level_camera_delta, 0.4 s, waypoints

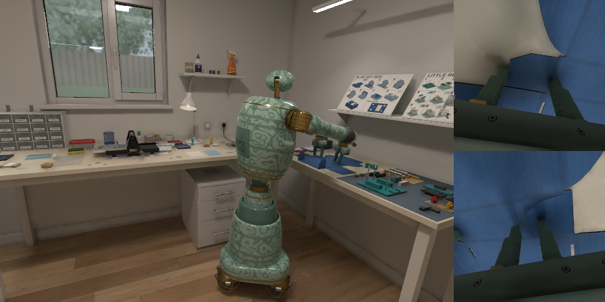R 800 477 1642, -8 97 22, 37 24 -90, 26. L 729 488 1813, 1 100 -4, 39 -4 -92, 61. Base. Camera 501, 1 26 97, 100 -4 0

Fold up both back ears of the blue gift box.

R500505502501500500499 L504493489498500499499 B500500500
